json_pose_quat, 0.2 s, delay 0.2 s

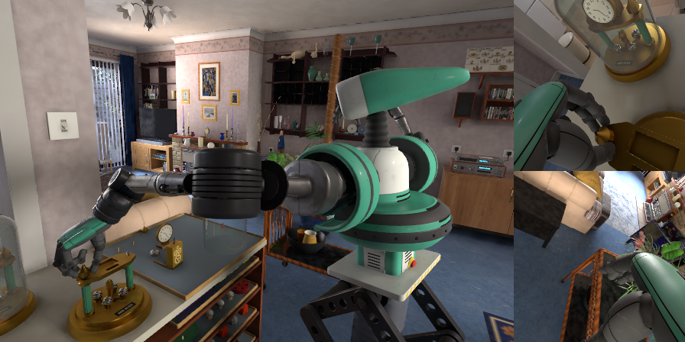R 379 -427 1283, 0 -1 -100, 100 -1 0, 96, tips 15 -12 123, 21 106 124, 4 106 125, -13 107 122, -28 104 102. L 397 620 961, 1 0 -100, -38 -93 0, 19, tips 15 -29 125, 23 -63 125, 6 -64 125, -10 -40 66, -21 -39 59. Base. Camera -278 738 1332, 71 -67 -22, -68 -73 4
{"right": {"position": [0.379, -0.427, 1.283], "rotation": [0.003, 0.712, 0.702, -0.006], "gripper": 0.096, "thumb": [0.015, -0.012, 0.123], "index": [0.021, 0.106, 0.124], "middle": [0.004, 0.106, 0.125], "ring": [-0.013, 0.107, 0.122], "little": [-0.028, 0.104, 0.102]}, "left": {"position": [0.397, 0.620, 0.961], "rotation": [0.001, -0.981, 0.192, -0.003], "gripper": 0.019, "thumb": [0.015, -0.029, 0.125], "index": [0.023, -0.063, 0.125], "middle": [0.006, -0.064, 0.125], "ring": [-0.010, -0.040, 0.066], "little": [-0.021, -0.039, 0.059]}, "base": [0.000, 0.000, 0.000]}

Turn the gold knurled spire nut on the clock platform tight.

{"right": {"position": [0.380, -0.426, 1.282], "rotation": [0.002, 0.712, 0.702, -0.006]}, "left": {"position": [0.396, 0.621, 0.960], "rotation": [-0.002, -0.944, 0.331, 0.000], "gripper": 0.000, "thumb": [0.016, -0.043, 0.121], "index": [0.023, -0.059, 0.124], "middle": [0.006, -0.058, 0.123], "ring": [-0.010, -0.040, 0.063], "little": [-0.020, -0.039, 0.057]}}
